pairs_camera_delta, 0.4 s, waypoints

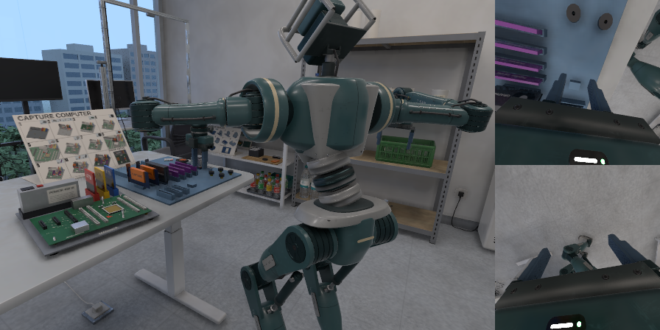R 635 -91 1242, -4 96 29, 77 21 -60, 110. L -192 -2 1147, -3 96 28, 81 19 -55, 42. Base. Camera 413, 3 -96 -28

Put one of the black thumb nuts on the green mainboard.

R: position x=+0 y=+0 z=+0 | L: position x=+87 y=+7 z=+80 rotation rx=+0.3 ry=-1.2 rz=-0.8 | base forward=+0 left=+0 turn_left=+0.0
